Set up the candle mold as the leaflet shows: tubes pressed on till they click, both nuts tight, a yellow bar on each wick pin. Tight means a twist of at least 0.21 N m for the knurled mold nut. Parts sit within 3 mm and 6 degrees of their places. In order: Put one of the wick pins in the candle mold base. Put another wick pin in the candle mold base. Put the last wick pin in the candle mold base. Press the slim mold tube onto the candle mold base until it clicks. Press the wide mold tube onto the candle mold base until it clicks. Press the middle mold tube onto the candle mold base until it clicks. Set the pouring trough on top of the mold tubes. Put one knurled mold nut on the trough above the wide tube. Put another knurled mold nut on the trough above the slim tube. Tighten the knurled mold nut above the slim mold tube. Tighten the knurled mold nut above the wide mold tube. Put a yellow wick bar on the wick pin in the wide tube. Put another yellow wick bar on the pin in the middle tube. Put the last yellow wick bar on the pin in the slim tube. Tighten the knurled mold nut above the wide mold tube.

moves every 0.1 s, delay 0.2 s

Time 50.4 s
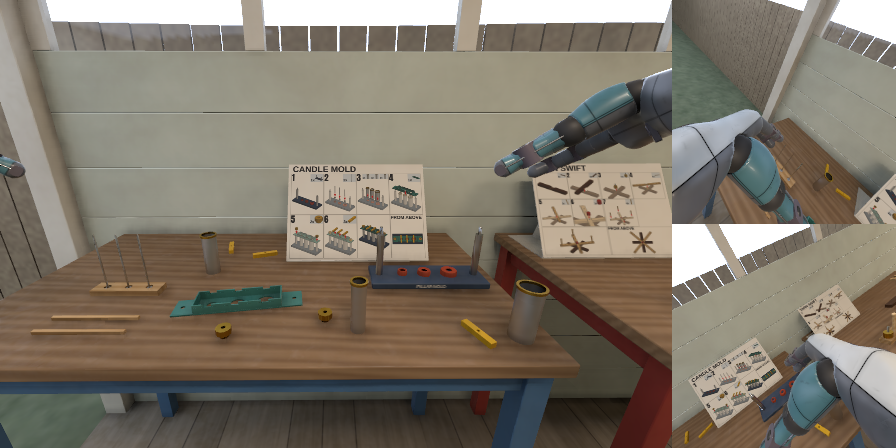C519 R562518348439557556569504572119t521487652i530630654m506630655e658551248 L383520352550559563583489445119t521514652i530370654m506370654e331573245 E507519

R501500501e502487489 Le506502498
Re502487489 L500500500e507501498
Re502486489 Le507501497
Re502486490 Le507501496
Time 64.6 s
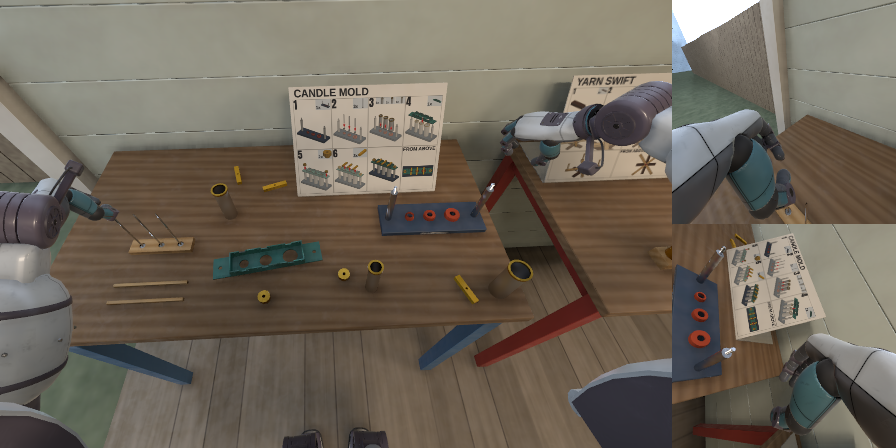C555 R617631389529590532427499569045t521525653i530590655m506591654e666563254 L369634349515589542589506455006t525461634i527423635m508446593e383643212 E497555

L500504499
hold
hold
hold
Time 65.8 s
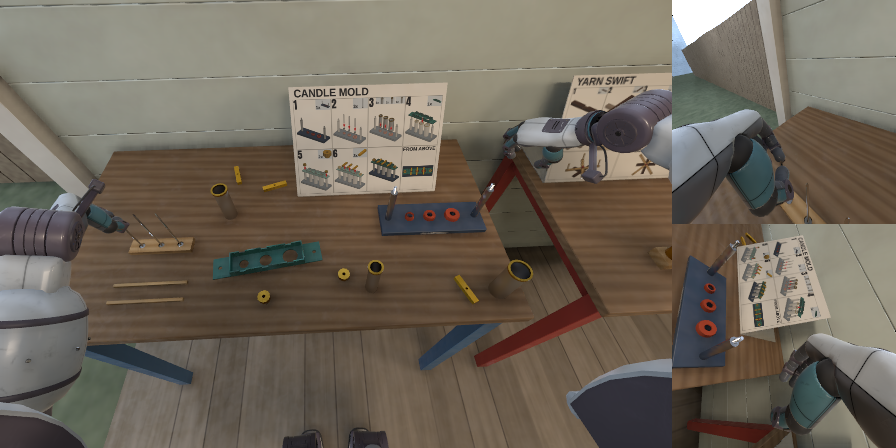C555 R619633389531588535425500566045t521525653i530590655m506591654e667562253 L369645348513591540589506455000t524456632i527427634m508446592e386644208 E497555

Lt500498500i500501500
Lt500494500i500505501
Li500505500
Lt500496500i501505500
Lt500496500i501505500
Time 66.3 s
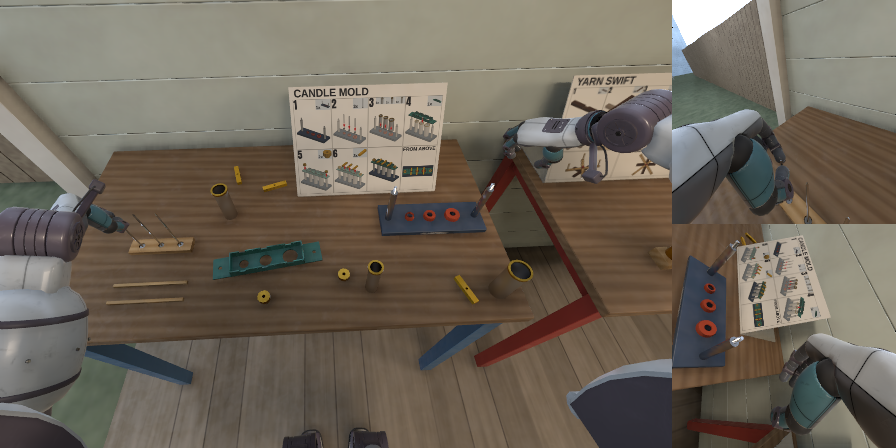C555 R619633389531588535425500566045t521525653i530590655m506591654e667562253 L369645348513591540589506455000t524454633i527429636m508446593e386644208 E497555

Lt500500499i500502499m500500499
Lt500498497i500503497m500500497
Lt501496497i501504497m500501496
Lm500500496
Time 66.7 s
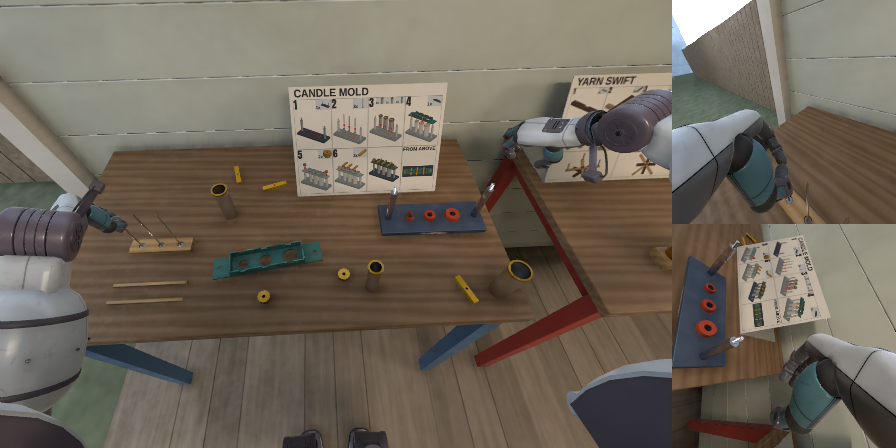C555 R619633389531588535425500566045t521525653i530590655m506591654e667562253 L369645348513591540589506455000t524453634i527432636m508446593e386644208 E497555

L500498500m500500496
L500490500m500500496
L500482500i500504498m500500496
L500479500m500500496
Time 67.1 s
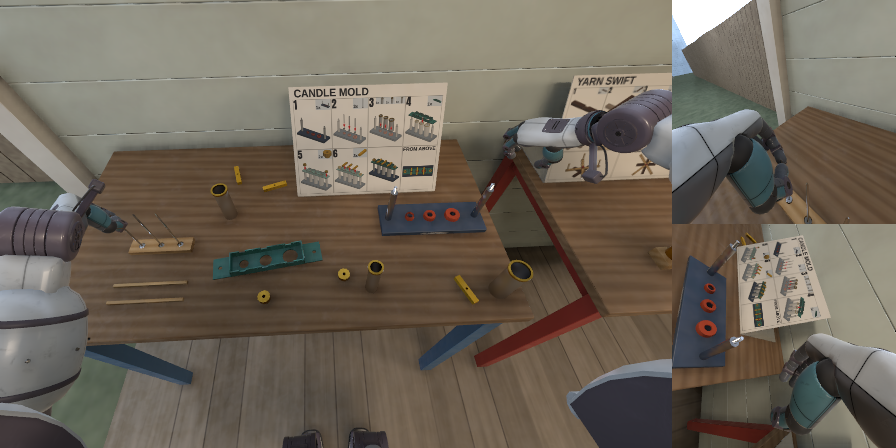C555 R619633389531588535425500566045t521525653i530590655m506591654e667562253 L369644348514591540589506455000t524452633i528432635m508446588e386644208 E497555

L500482500
L500489500t501496498m500500496
hold
hold
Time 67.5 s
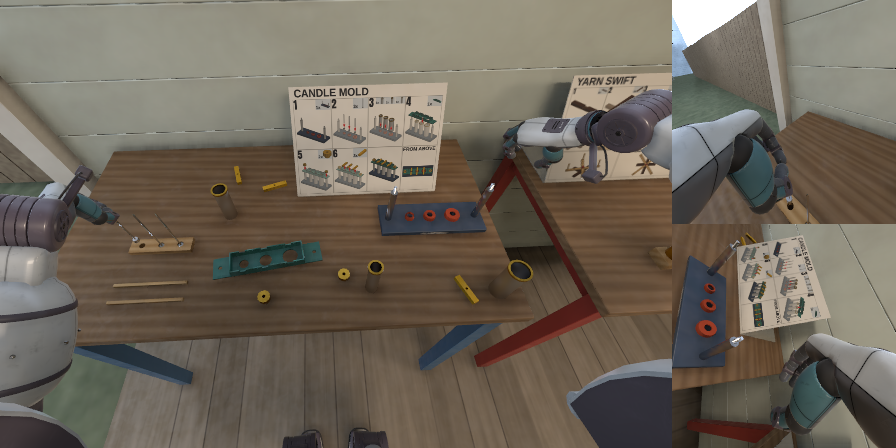C555 R619633389531588535425500566045t521525653i530590655m506591654e667562253 L369636348513591540589507455000t524452633i527432635m509446583e383643211 E497555

Lm500499498
L502499501500501501500
L509495508
L518491516500502500500
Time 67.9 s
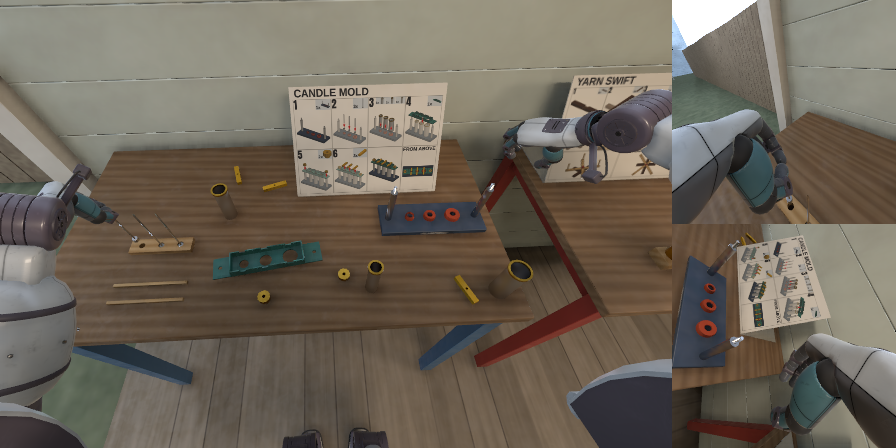C555 R619633389531588535425500566045t521525653i530590655m506591654e667562253 L369636348513591540589507455000t524452633i527432635m509445579e383643212 E497555

L527487525500503499500e499500533
L534485531499503499500e500500541
L537482533499504500500
L538481534500504500500
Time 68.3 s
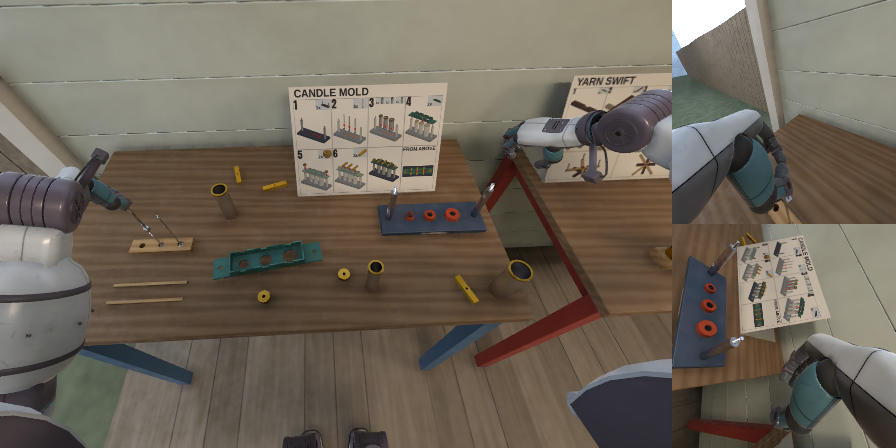C555 R619632389531588535425501566045t521525653i530590655m506591654e667562253 L379631356515591539588507452000t524452633i527432635m509445579e383643220 E497555

L538482534500504500500
L539482534500504499500
L538481534500504499500
L539482533500504500500e514493546
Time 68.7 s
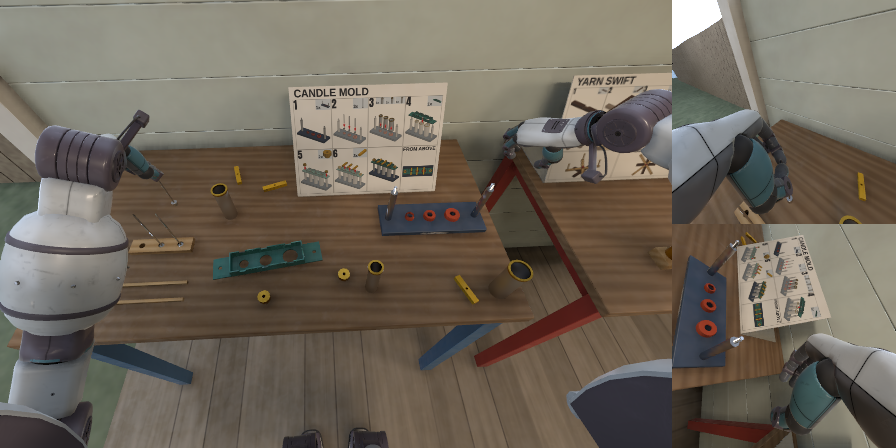C555 R619633389531588535425501566045t521525653i530590655m506591654e667562253 L393625369516591538585506448000t524452633i527432635m509445579e386643241 E497555

L541483532500504500500e516492543
L543485529500504499500e520494540
L546487525500504499500
L549492520500505500500
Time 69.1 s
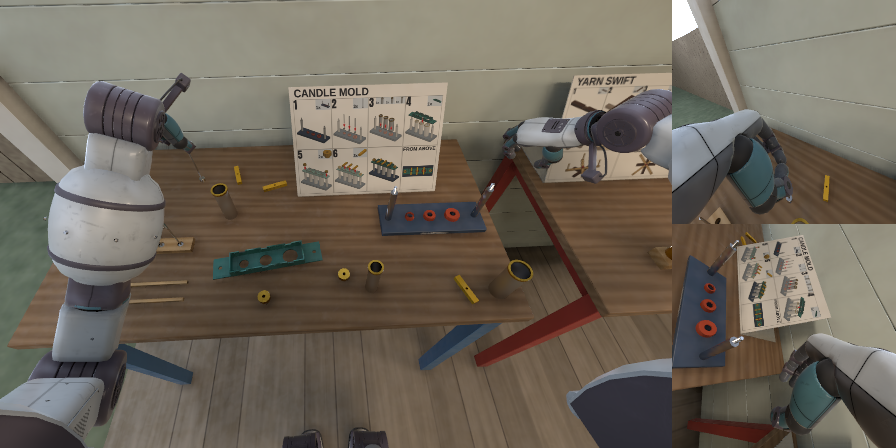C555 R619633389531588535425501566045t521525653i530590655m506591654e667562253 L413616385519591536582506442000t524452632i527432635m509445579e393640261 E497555

L551493516500505500500
L552496512500504499500e526499522
L553499509501504499500e526499518
L554500507501504500500e528500516
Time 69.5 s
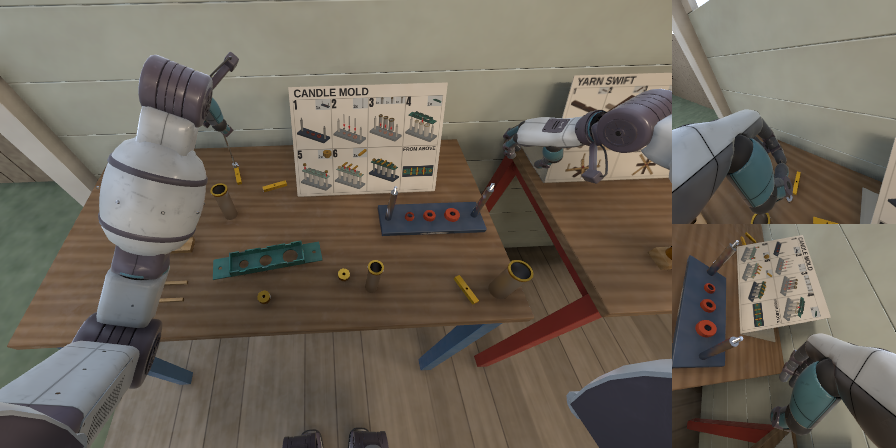C555 R619632389531588535425501566045t521525653i530590655m506591654e667562253 L435612393522591534577505437000t524452632i527432635m509445579e404638276 E497555

L554500507500504500500e530499516
L554501507499504499500e530499516
L554500507500504499500e520493519
L555501506500504499500e509488521
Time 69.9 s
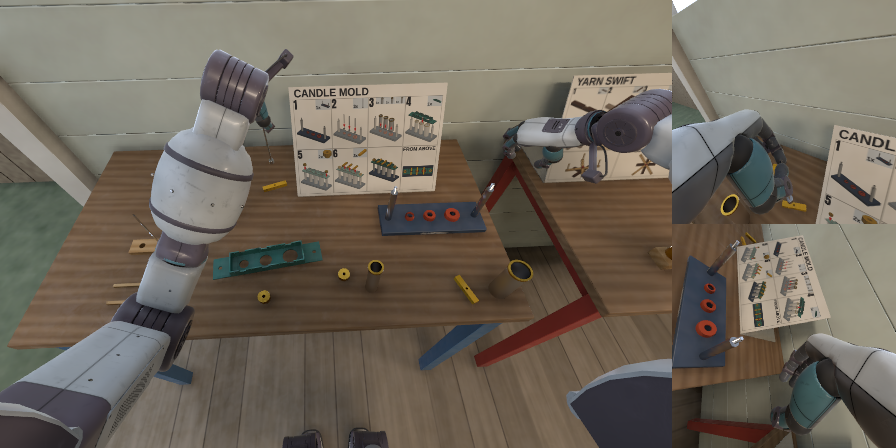C555 R619632389531588535425500566045t521525653i530590655m506591654e667562253 L458612397524591533574505433000t524452632i527432635m509445579e416638283 E497555

R500499500 L554501503500504499500e502483522
R500499500 L553503500500505499500e500482521
L552506495500505500500e505487517
L551509490499505499500e516496510
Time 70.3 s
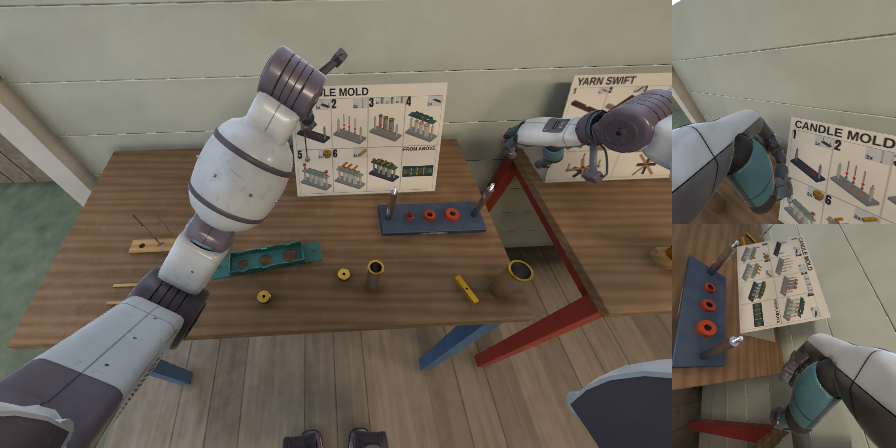C555 R619632389531588535425500566045t521525653i530590655m506591654e667562252 L479613398526591532570505429000t524452632i527432635m509445579e422633292 E497555

L551511484499504499500e524504502
L550512481500504499500e526507498
L548513478500505499500
L546514476500505499500
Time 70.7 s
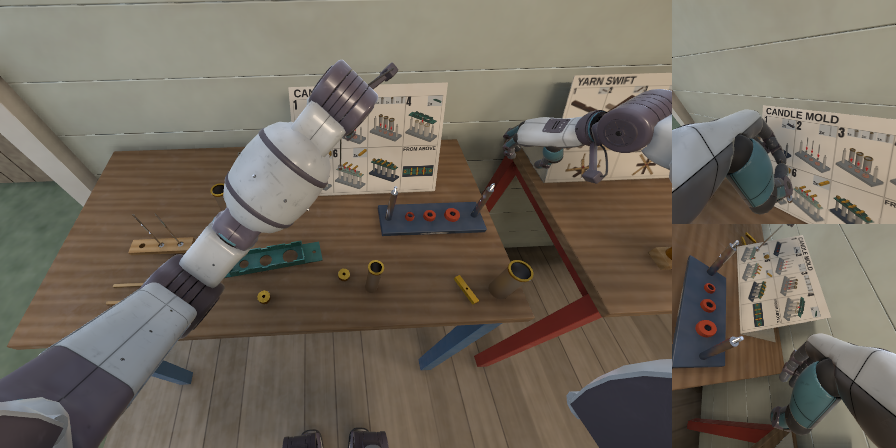C555 R619632389531588535425500566045t521525653i530590655m506591654e667562252 L505617393528591529565504424000t524452632i527432635m509445579e428631297 E497555

L546514475500504499500
L546515476499504500500e525506494
L547515476499504500500e524504495
L546515477500504500500e525505494
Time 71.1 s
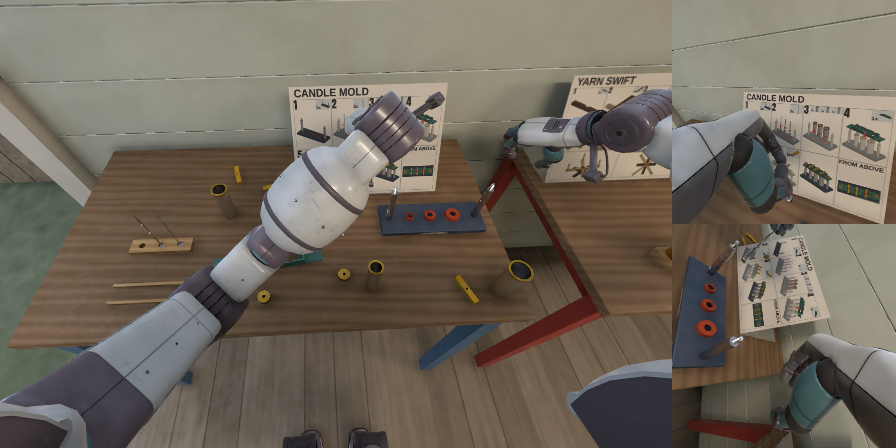C555 R619632389531588535425500566045t521525653i530590655m506591654e667562253 L525623383531591528560504420000t524452632i527432635m509445579e440635294 E497555

L544517477500504500500e525506492
L539518479500504499500e516501498
L526519486e502496504
L510521494e495498502
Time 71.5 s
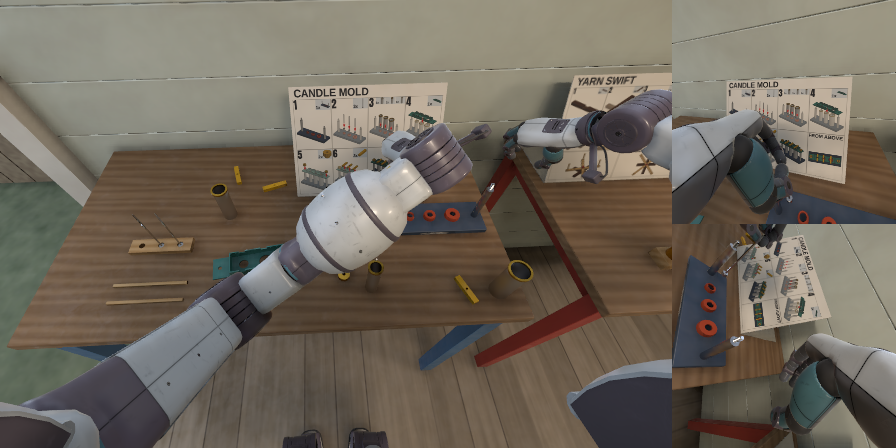C555 R619633389531588535425500566045t521525653i530590655m506591654e667562253 L545630373532591525556504417000t524452632i527432635m509445579e450637291 E497555

L502515499
hold
hold
hold
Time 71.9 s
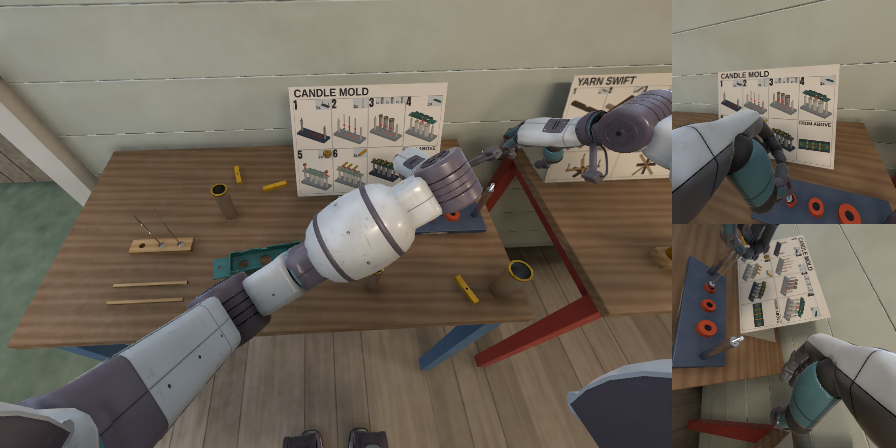C555 R619633389531588535425500566045t521525653i530590655m506591654e667562252 L550637370533591525555504416000t525452632i527432635m509445579e451637291 E497555

L501498501
L502497502
L501498502
hold
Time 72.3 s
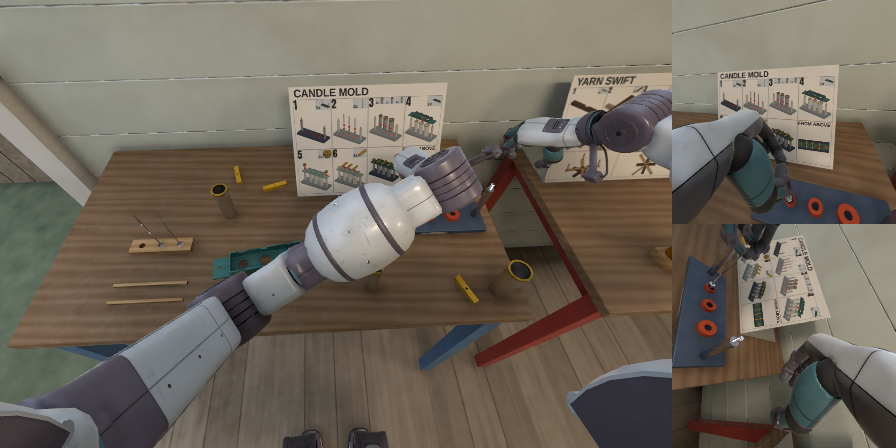C555 R619632389531588535425500566045t521525653i530590655m506591654e667562253 L550636370533591525554503416000t525452632i527432635m509445579e450637292 E497555

hold
L500499500
hold
hold
L500504500
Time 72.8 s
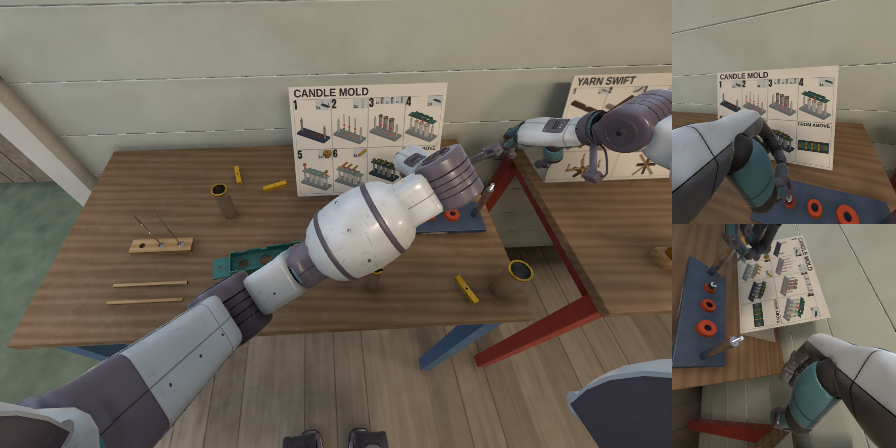C555 R619632389531588535425500566045t521525653i530590655m506591654e667562253 L551636371533591525554503416000t525452632i527432635m509445579e451636292 E497555

L500507500
L499509500
L500508500
L500505500
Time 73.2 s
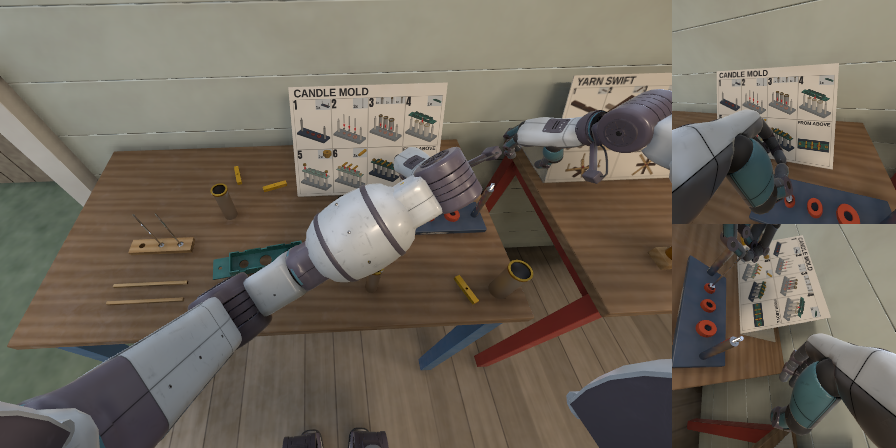C555 R619633389531588535425500566045t521525653i530590655m506591654e667562253 L551638371533591525554503416000t525452632i527432635m509445579e451637291 E497555

hold
hold
Lt500498499i500502499
Lt500501500i500501500
Li500499500
